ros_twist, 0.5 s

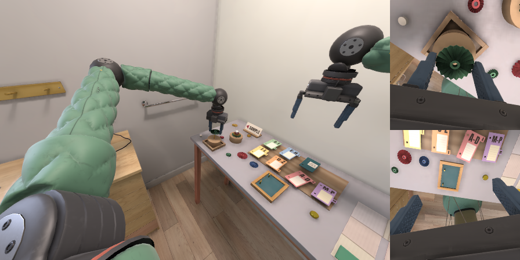R 696 -57 313, 0 0 -100, 0 -100 0, 110. L 749 329 95, 1 1 -100, 7 -100 -1, 56. Camera 136 53 523, 69 48 -54, 57 -82 0

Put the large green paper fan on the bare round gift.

right_twist: {linear: {x: 0.001, y: 0.001, z: -0.001}, angular: {x: 0.00, y: 0.00, z: 0.00}}
right_gripper: {position: 0.110}
left_twist: {linear: {x: -0.012, y: 0.001, z: -0.011}, angular: {x: 0.00, y: 0.00, z: 0.00}}
left_gripper: {position: 0.054}
